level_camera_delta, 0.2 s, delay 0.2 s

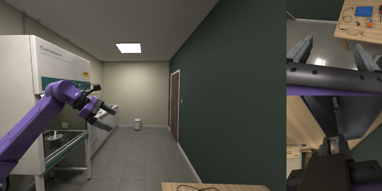R 695 637 -150, 7 79 -61, 99 0 11, 22. L -145 139 423, 70 61 36, 12 40 -91, 94. Base. Camera 704, 0 7 100, 100 0 0

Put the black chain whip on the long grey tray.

R551534481502499499478 L500500500 B500500500
